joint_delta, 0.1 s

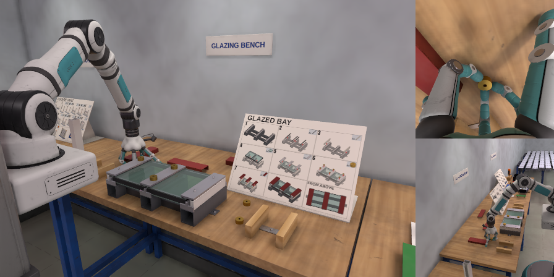R joints -23 52 91 0 37 -167, 591 228 0, 0 0 -100, -98 -17 0, 22, tips 0 -19 133, 113 -36 129, 12 16 133, -11 15 133, -113 -37 129. Torso joints 753. Base. Camera -270 -730 512, 80 52 -30, 54 -84 -2

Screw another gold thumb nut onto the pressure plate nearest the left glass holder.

R500501500500500500484t500506496i495501504m497496496r502498496l505501504 B500500500
